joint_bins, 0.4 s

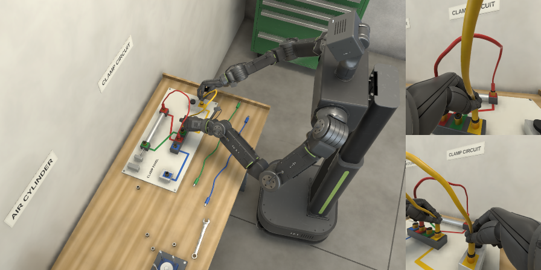R joints 32 34 -51 100 10 -29 81, 585 -51 94, 33 67 -66, 93 -11 36, 0, tips 13 36 106, 21 40 105, 6 47 106, -8 36 47, -18 35 43. L joints 27 20 -37 93 -6 -39 84, 635 70 93, 51 -55 -66, -86 -38 -36, 0, tips 13 -34 105, 19 -37 104, 5 -46 106, -8 -36 47, -18 -35 43. Torso joints 799. Base. Camera 332 1037 1600, 12 -51 -85, -98 -21 -1

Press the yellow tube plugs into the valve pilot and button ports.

128 129 128 130 129 126 128 2 127 118 135 130 134 131 129 134 131 128 129 129 128 128 129 129 129 127 131 129 125 129 0 127 137 134 130 122 131 128 122 131 128 128 130 128 128 129 128 128 128 128
